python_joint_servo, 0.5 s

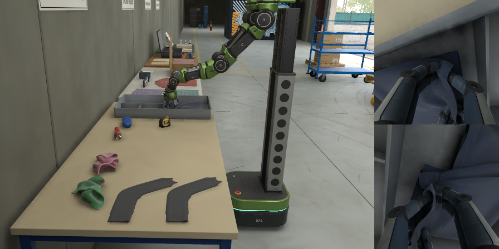R joints -12 33 45 13 -51 162, 645 -81 862, -21 -1 -98, -88 -43 20, 0, tips 0 -17 143, 12 0 144, -12 0 146. L joints -15 35 40 11 -48 168, 645 43 862, -22 0 -98, 90 -40 -20, 0, tips 0 14 143, 12 -1 144, -12 0 146. Torso joints 760. Base. Camera 528 2371 1556, 1 -95 -32, -100 -1 2
right.servo_j([-0.204, 0.571, 0.777, 0.233, -0.887, 2.820])
right.gripper.move(0.000)
right.move_thumb(0.000, -0.017, 0.143)
right.move_index(0.012, 0.000, 0.144)
right.move_middle(-0.012, 0.000, 0.146)
left.servo_j([-0.267, 0.616, 0.699, 0.185, -0.838, 2.939])
left.gripper.move(0.000)
left.move_thumb(0.000, 0.014, 0.143)
left.move_index(0.012, -0.001, 0.144)
left.move_middle(-0.012, 0.000, 0.146)
torso.move(0.760)
base.move(0.000, 0.000, 0.000)

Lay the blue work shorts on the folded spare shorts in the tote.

right.servo_j([-0.198, 0.526, 0.852, 0.258, -0.846, 2.806])
right.gripper.move(0.042)
right.move_thumb(0.000, -0.028, 0.146)
right.move_index(0.012, 0.034, 0.146)
right.move_middle(-0.012, 0.027, 0.146)
left.servo_j([-0.263, 0.567, 0.782, 0.204, -0.803, 2.923])
left.gripper.move(0.042)
left.move_thumb(0.000, 0.028, 0.146)
left.move_index(0.012, -0.034, 0.146)
left.move_middle(-0.012, -0.027, 0.146)
